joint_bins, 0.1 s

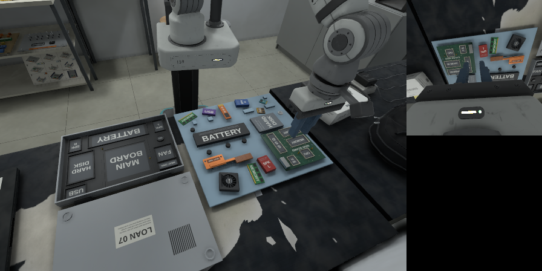R joints -19 43 80 0 57 11, 656 209 176, 0 0 -100, 15 -99 0, 24. Torso joints 486. Base. Camera 942 -92 536, -64 13 -76, 17 99 3

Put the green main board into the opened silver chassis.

127 136 128 126 119 127 56 128 128 128 128
